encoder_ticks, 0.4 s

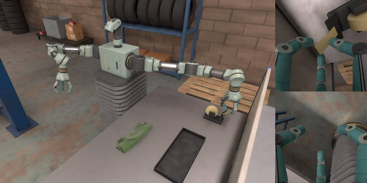R joints 100 53 -96 132 -131 102 48, 432 -221 139, 27 0 -96, -96 0 -27, 70, tips 0 -43 147, 38 22 147, -37 21 147. L joints 96 117 -79 38 -142 111 156, -78 863 121, -1 12 -99, 3 -99 -13, 37, tips 0 27 146, 23 -13 147, -23 -13 147. Torso joints 309. Base. Camera 1004 918 854, -67 -50 -54, -59 81 -1
3188,2649,961,3544,561,3209,2589,70,0,-43,147,38,22,147,-37,21,147,3135,3379,1153,2486,434,3309,3823,37,0,27,146,23,-13,147,-23,-13,147,309,0,0,2048

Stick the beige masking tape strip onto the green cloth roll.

3188,2649,961,3545,561,3209,2590,70,0,-43,147,38,22,147,-37,21,147,3142,3380,1146,2487,434,3305,3825,22,0,20,146,16,-9,147,-15,-9,147,309,0,0,2048
